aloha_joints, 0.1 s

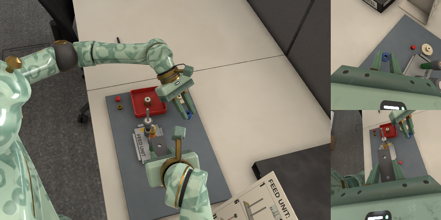R joints 77 50 -41 133 -119 89 -24, 473 -97 197, 23 67 -71, 95 -33 0, 35. L joints 87 25 -66 73 -103 75 -67, 660 26 82, 9 -71 -70, -99 -11 -1, 22. Torso joints 150. Camera 264 -371 866, 35 46 -81, 82 -57 3
[1.523, 0.431, -1.145, 1.279, -1.801, 1.314, -1.173, 0.20, 1.339, 0.874, -0.724, 2.317, -2.069, 1.558, -0.410, 0.32, 0.150]

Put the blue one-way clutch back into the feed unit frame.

[1.577, 0.504, -1.130, 1.415, -1.798, 1.367, -1.086, 0.00, 1.339, 0.874, -0.724, 2.317, -2.070, 1.558, -0.410, 0.00, 0.150]
